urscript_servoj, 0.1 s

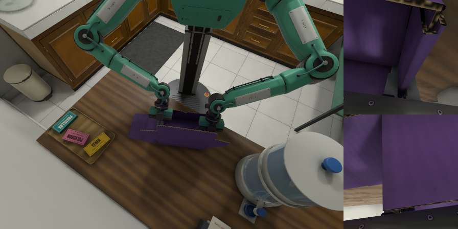R joints 65 36 -104 103 15 -63 94, 616 -139 38, 67 2 -74, -3 100 0, 3. L joints 73 28 -108 96 37 -62 90, 628 102 41, 50 -1 -86, 0 100 -1, 9. Torso joints 768. Base. Camera 910 -56 806, -46 -4 -89, -14 99 3
servoj([1.1343, 0.6228, -1.8234, 1.7973, 0.2620, -1.1021, 1.6468]) # right
rq_move(249) # right
servoj([1.2675, 0.4959, -1.8811, 1.6837, 0.6451, -1.0823, 1.5665]) # left
rq_move(234) # left
set_torso([0.768])
set_base([0.000, 0.000, 0.0000])

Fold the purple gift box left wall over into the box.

servoj([1.1250, 0.6227, -1.8263, 1.7920, 0.2390, -1.0934, 1.6567]) # right
rq_move(255) # right
servoj([1.2638, 0.4927, -1.8864, 1.6719, 0.6494, -1.0793, 1.5605]) # left
rq_move(255) # left
set_torso([0.767])
set_base([0.000, 0.000, -0.0001])
